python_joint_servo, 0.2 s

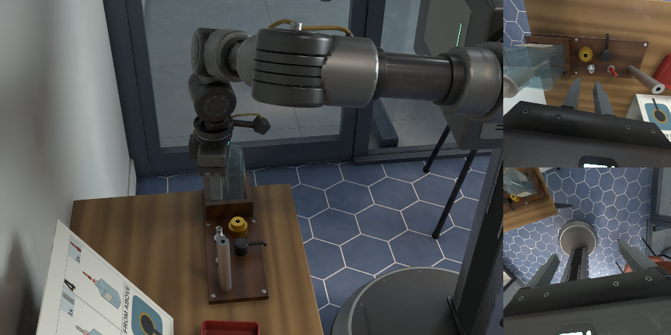R joints 135 36 -86 139 -79 46 -161, 328 -205 393, 0 0 -100, 0 -100 0, 110. L joints 104 12 -117 91 -65 14 -18, 552 121 140, 0 0 -100, 10 99 0, 25. Torso joints 705. Base. Camera 513 1070 964, -2 -77 -63, -100 4 -2
right.servo_j([2.362, 0.625, -1.510, 2.420, -1.378, 0.808, -2.813])
right.gripper.move(0.110)
left.servo_j([1.822, 0.216, -2.048, 1.584, -1.142, 0.239, -0.314])
left.gripper.move(0.025)
torso.move(0.705)
base.move(0.000, 0.000, 0.000)

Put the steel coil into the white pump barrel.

left.servo_j([1.757, 0.234, -2.051, 1.565, -1.131, 0.183, -0.207])
